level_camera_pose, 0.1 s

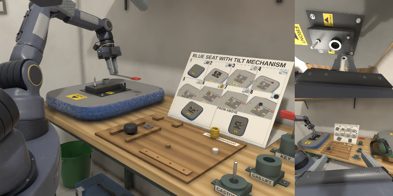R -62 -25 375, 43 41 80, 89 -5 -45, 110. L -164 234 1282, 22 95 -22, 69 0 72, 19. Base. Camera 391, 0 28 96, 100 0 0
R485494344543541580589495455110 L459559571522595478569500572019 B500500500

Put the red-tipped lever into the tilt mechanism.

L453561579522595478569500572000
